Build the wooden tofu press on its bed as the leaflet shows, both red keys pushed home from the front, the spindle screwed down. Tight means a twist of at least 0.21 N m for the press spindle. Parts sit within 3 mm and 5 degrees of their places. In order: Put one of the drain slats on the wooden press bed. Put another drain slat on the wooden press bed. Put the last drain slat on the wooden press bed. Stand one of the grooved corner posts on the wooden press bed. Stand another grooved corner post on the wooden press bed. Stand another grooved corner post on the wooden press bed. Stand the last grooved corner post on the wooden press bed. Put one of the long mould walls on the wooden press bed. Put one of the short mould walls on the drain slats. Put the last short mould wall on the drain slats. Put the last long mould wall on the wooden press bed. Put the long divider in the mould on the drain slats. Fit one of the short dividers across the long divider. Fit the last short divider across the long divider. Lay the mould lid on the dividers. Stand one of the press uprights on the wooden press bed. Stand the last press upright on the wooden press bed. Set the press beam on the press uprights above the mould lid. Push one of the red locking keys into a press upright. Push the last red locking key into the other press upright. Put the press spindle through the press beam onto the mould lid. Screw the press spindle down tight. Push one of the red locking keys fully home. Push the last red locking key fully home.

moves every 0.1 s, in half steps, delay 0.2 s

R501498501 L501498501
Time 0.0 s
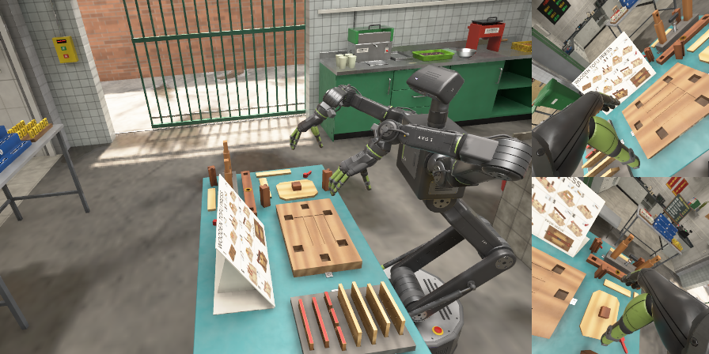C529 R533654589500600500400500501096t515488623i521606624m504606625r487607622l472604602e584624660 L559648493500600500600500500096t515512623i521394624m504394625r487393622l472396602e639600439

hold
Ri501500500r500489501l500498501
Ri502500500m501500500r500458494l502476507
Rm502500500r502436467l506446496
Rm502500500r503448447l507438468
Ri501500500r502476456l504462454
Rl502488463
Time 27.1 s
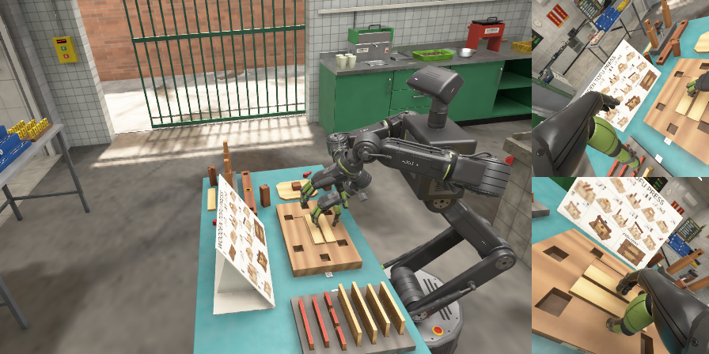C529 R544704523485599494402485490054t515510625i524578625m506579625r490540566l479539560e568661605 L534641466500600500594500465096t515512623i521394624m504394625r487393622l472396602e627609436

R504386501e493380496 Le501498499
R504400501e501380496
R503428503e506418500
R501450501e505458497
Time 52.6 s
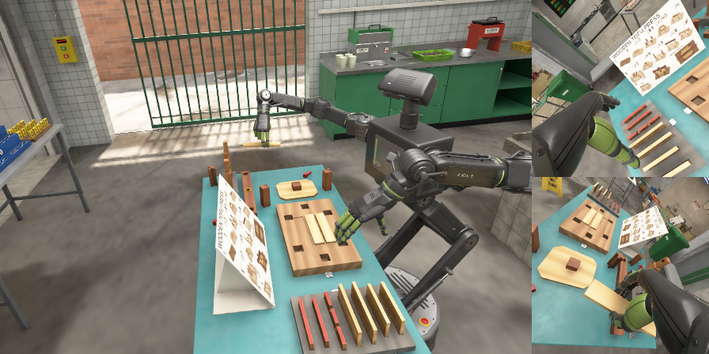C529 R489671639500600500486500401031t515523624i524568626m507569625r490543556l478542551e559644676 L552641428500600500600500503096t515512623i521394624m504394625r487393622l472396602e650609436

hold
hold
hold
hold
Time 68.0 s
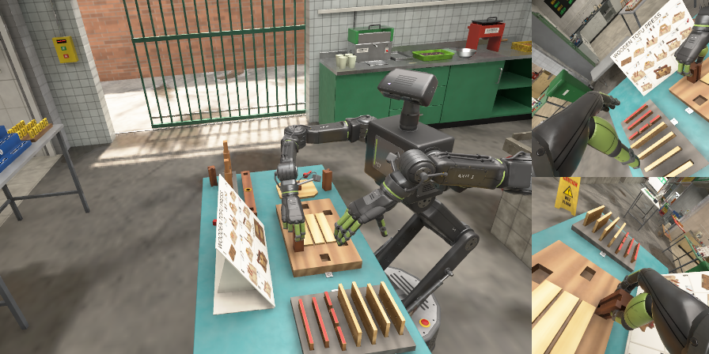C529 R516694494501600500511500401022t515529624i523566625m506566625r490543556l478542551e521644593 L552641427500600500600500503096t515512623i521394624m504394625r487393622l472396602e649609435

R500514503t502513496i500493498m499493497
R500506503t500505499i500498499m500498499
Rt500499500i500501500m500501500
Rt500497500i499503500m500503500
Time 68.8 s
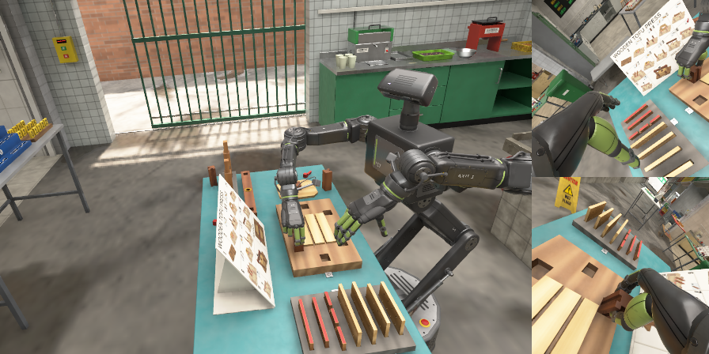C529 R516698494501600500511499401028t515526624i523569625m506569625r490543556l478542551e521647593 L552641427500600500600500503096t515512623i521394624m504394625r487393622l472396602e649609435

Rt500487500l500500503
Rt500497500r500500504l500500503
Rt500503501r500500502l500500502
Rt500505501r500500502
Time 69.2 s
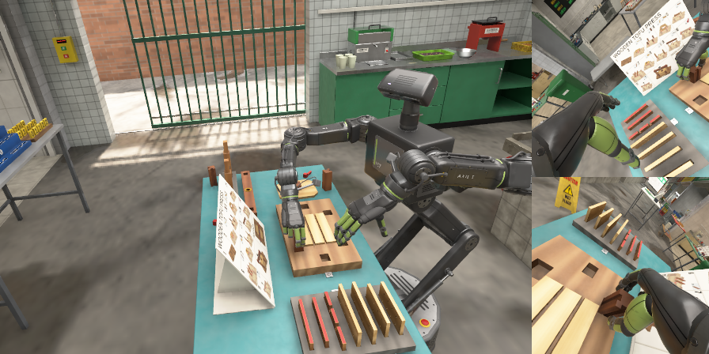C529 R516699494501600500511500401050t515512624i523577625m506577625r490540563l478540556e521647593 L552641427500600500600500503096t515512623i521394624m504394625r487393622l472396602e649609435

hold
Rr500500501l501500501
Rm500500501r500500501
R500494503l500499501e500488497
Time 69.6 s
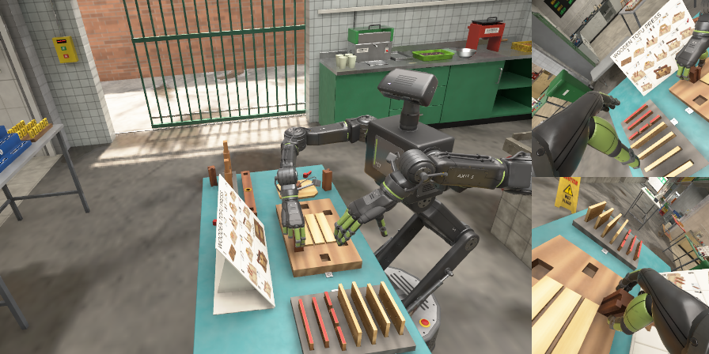C529 R516699494501600500511500401047t515515625i523577625m506577625r490540565l478540558e521647593 L552641427500600500600500503096t515512623i521394624m504394625r487393622l472396602e649609435

R500474503l500499501e500482497
R501450501500502500500e501472499
R502436507500504500500
R505436518501508499500
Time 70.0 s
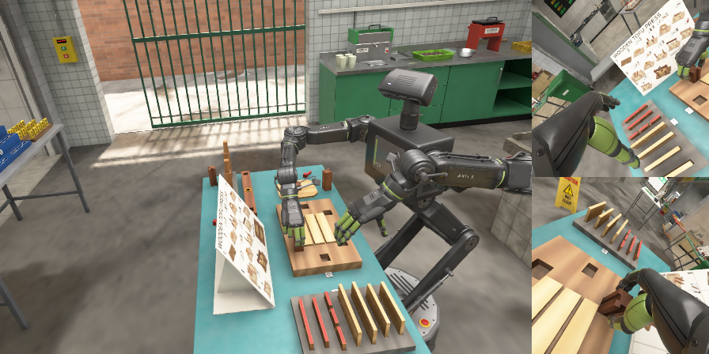C529 R516698494501600500511500401047t515516625i523577625m506578626r490540566l479539559e521645593 L552641427500600500600500503096t515512623i521394624m504394625r487393622l472396602e649609435

R510454541500524497500
R512480564500542494500
R513492579497552492500
R512494580497554492500
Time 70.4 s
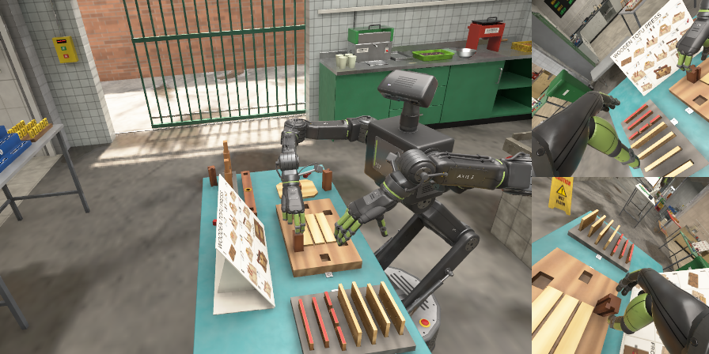C529 R517685498502600500502500400047t515516625i523577625m506577626r490540566l479539560e521637598 L552641427500600500600500503096t515512623i521394624m504394625r487393622l472396602e649609435

R500496578497554492500
R489498576497556492500
R474498571497556492500e511486560
R460496566495554493500e512488553
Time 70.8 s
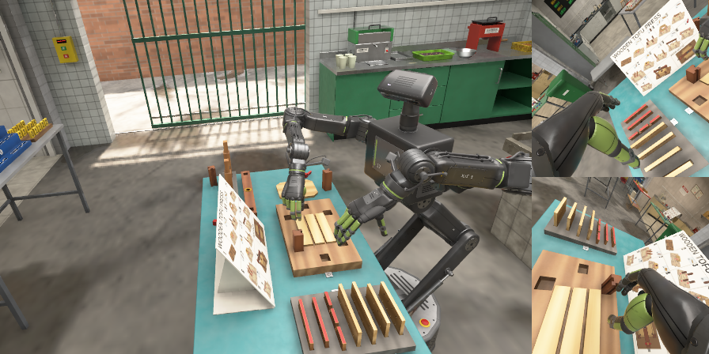C529 R519684514506600496463498407047t515516625i523577625m506577626r490540566l479539560e522631616 L552641428500600500600500503096t515512623i521394624m504394625r487393622l472396602e649609435

R450496562495554493500
R444500563495556493500
R441496557494556495500
R441496555496554496500
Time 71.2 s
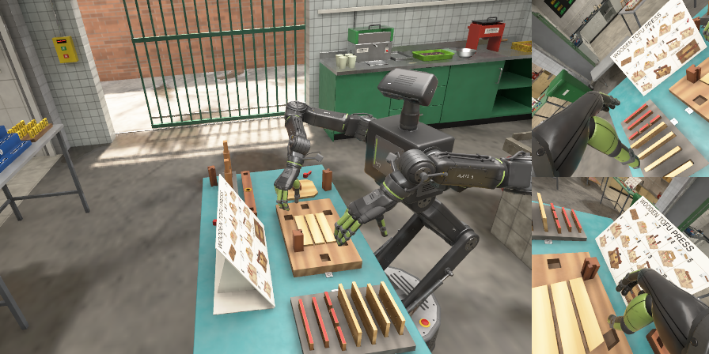C529 R512684527508599490432498426047t515516625i523577625m506577626r490540566l479539560e524630628 L552641427500600500600500503096t515512623i521394624m504394625r487393622l472396602e649609435

R436496551494554498500
R433498545493554499500e503500508
R429498538493556499500e498500496
R427496531492556501500e495500485
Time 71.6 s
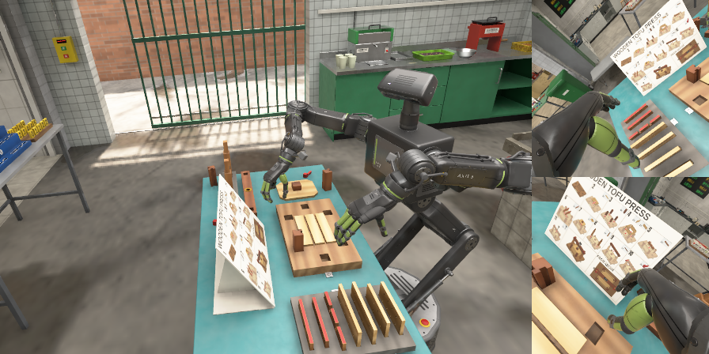C529 R497683539506598481407499465047t515516625i523577625m506577626r490540566l479539560e526631635 L552641427500600500600500503096t515512623i521394624m504394625r487393622l472396602e649609435

R426498526493554502500e492500476
R425498524493554502500e490502469
R425498524493554502500e488504465
R426498523493554502500e489504464
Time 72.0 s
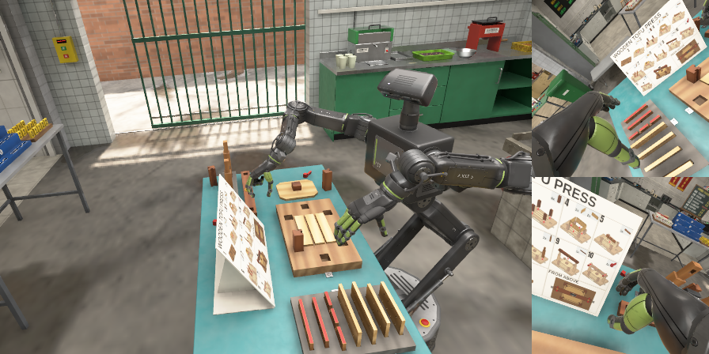C529 R481683546497597475400498505047t515516625i523577625m506577626r490540566l479539560e525631632 L552641427500600500600500503096t515512623i521394624m504394625r487393622l472396602e649609435

R428496521492552503500e487504454
R433500521495550503500e490506457
R446506519495542503500e492506461
R460516515496530502500e492512466
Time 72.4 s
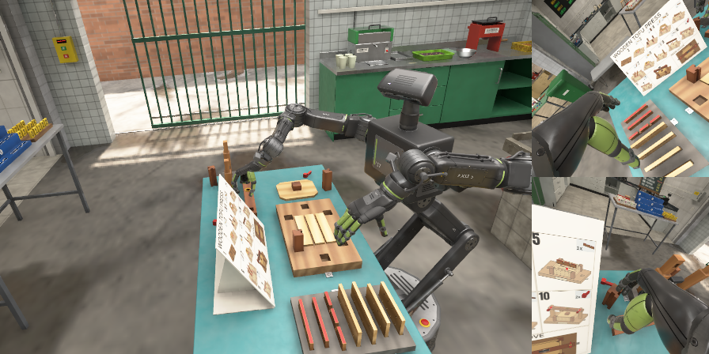C529 R464683551485595473410499544047t515516625i523577625m506577626r490540566l479539560e523632624 L552641427500600500600500503096t515512623i521394624m504394625r487393622l472396602e649609435

R478520510499516501500
R493518505499506501500
R500512503
hold
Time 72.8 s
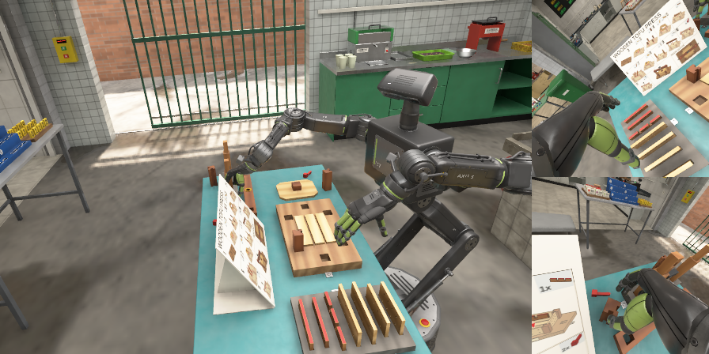C529 R454686553478594474423500564047t515516625i523577625m506577626r490540566l479539560e521634618 L552641427500600500600500503096t515512623i521394624m504394625r487393622l472396602e649609435

R501498501
hold
R501500501
R499518499500496500500
R498540496500494500500
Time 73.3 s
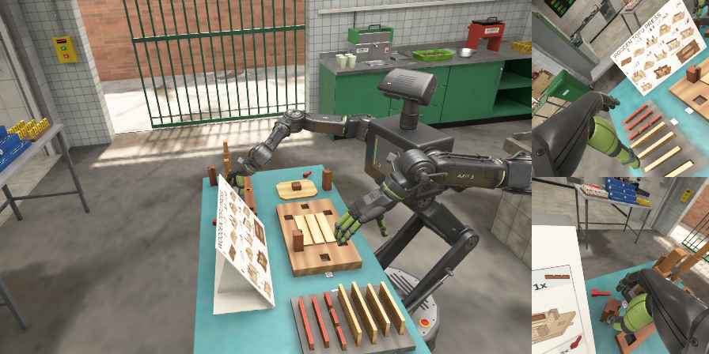C529 R454688553478594474424500565047t515516625i523577625m506577626r490540566l479539560e521635617 L552641427500600500600500503096t515512623i521394624m504394625r487393622l472396602e649609435

R499548499499496501500
R500548500499498501500t500505500i500496501m500494500
R501538501
R501526501t500505500i500495500m500494500
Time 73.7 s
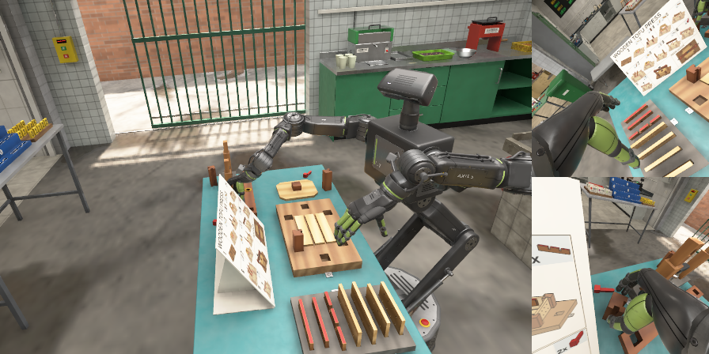C529 R453696552478594473422500562046t515516625i523577625m506577626r490540566l479539560e521639617 L552641427500600500600500503096t515512623i521394624m504394625r487393622l472396602e649609435

Rt500505500i500494500m500494500
R503502503t500505500i500493500m500494500
Rt500505500m500494500
Rt500502500i500493500m500499500
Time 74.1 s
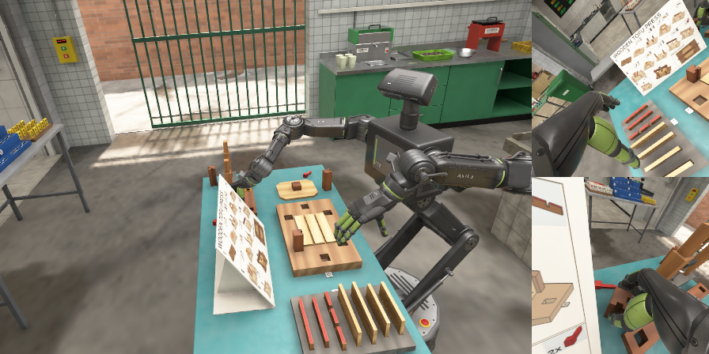C529 R453701552478594473422500562033t515522625i523571626m506569626r490540566l479539560e520643617 L552641427500600500600500503096t515512623i521394624m504394625r487393622l472396602e649609435

R500498503t500505499i500497499m500497499
Rt501513497i499494498m500494497r500500498l500500498
R501494501500498500500t501521494i499491497m500490496r500500497l501500497
R504474501500494500500t502521494i499490497e503478508
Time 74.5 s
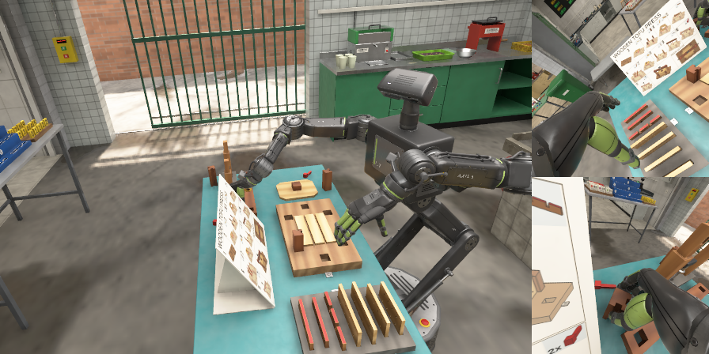C529 R453701552478594473422500562028t515524625i524567626m506567626r490540566l479539560e520643617 L552641427500600500600500503096t515512623i521394624m504394625r487393622l472396602e649609435

R509452502500486500500t502521494i499489497m499489496r500500497l501501497
R519446503500468500500t503519495r500500497
R529452504500452500500t502519495l501500498
R530458505500446500500r500500497l500500498
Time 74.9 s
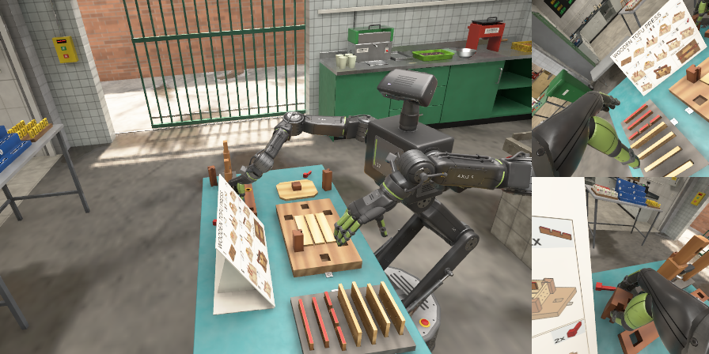C529 R455695552481594472417499555023t514528624i524566625m506566625r490540562l479540556e521639619 L552641427500600500600500503096t515512623i521394624m504394625r487393622l472396602e649609435

R531460504500444500500
R534464501500444500500r500501497l500500498
R537468501500444500500e520490550
R540472500499442499500r500501498l500501498e518492543
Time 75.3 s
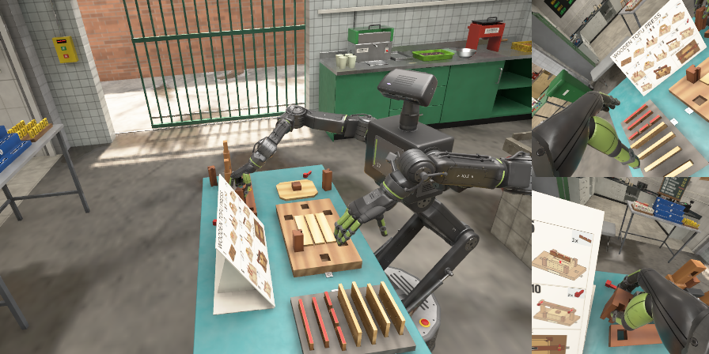C529 R462686552493594467402499518023t514528624i524566625m506566625r490540559l479540554e524636632 L552641428500600500600500503096t515512623i521394624m504394625r487393622l472396602e649609435

R543480500499442499500e515502535
R545488500500444500500e515506532
R547494499500444500500t504518494r499501499l500501499
R548494497500444500500
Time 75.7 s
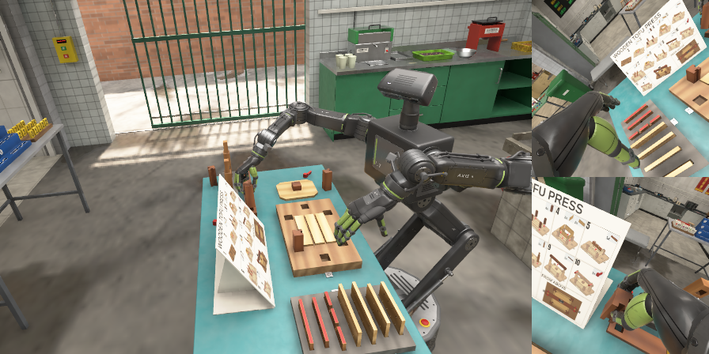C529 R471682552508594467403499476023t514528624i524566625m506566626r490541557l479541552e528635641 L552641427500600500600500503096t515512623i521394624m504394625r487393622l472396602e649609435

R549498498500442500500
R551498500500442500500
R551498500500444500500
R552498498500444500500
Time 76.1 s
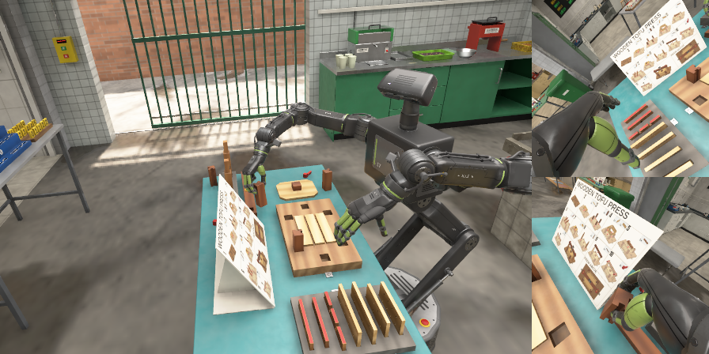C529 R482681551520594473422499438023t514528624i524566625m506566625r490542556l478541551e530638646 L552641427500600500600500503096t515512623i521394624m504394625r487393622l472396602e649609435

R551500497501442499500
R552500495501442499500e489508479
R552498495500442500500
R552496498500444500500
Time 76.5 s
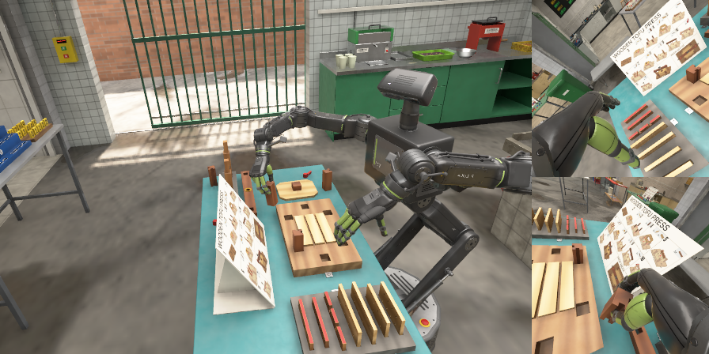C529 R493681551530594484454500411023t514528623i524566625m506566625r490542556l478541551e530641645 L552641428500600500600500503096t515512623i521394624m504394625r487393622l472396602e649609435

R554498497500444500500
R554500497500444500500
R554498497501444499500
R554498497501442499500e483500458
